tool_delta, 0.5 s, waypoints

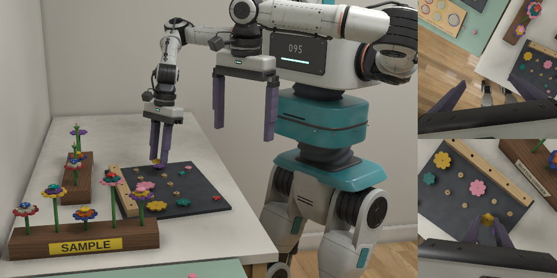R -150 532 1476, -11 99 -12, -75 0 67, 36. L 79 321 1085, 0 100 0, -75 0 66, 128. Camera 602, 0 30 95, 100 -1 0

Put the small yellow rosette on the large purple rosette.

R559648407498499509490 L500500500
